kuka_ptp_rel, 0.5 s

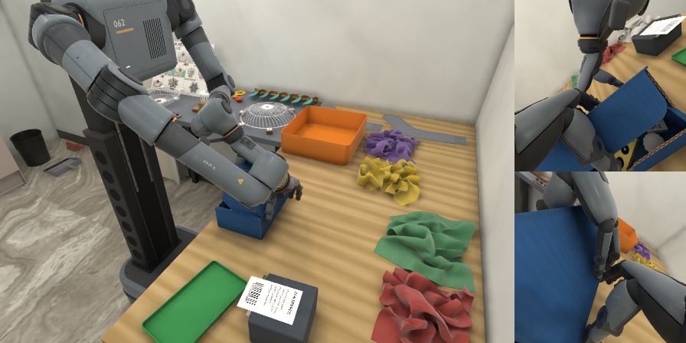R joints 69 31 -110 45 -19 49 81, 594 -64 62, -7 0 -100, 2 100 0, 96, tips 17 -13 122, 28 97 126, 6 107 124, -18 107 121. L joints 23 13 -60 96 -10 -82 71, 501 -40 100, 2 2 -100, -100 -5 -2, 96, tips 18 9 122, 29 -109 122, 6 -109 124, -18 -108 121. Torso joints 771. Base. Camera 894 -688 639, -42 72 -55, 88 48 -4

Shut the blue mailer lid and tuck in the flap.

R: SET_index({index_x 0.0, index_y 1.1, index_z 0.3})
L: PTP_REL {A1 -0.17, A2 0.49, A3 -1.33, A4 0.19, A5 0.26, A6 -0.40, A7 1.10}
L: GRIP(89.9)
L: SET_index({index_x -0.4, index_y 1.7, index_z 0.1})
L: SET_middle({middle_x 0.0, middle_y 1.7, middle_z 0.8})
L: SET_ring({ring_x 0.3, ring_y 1.2, ring_z -0.6})
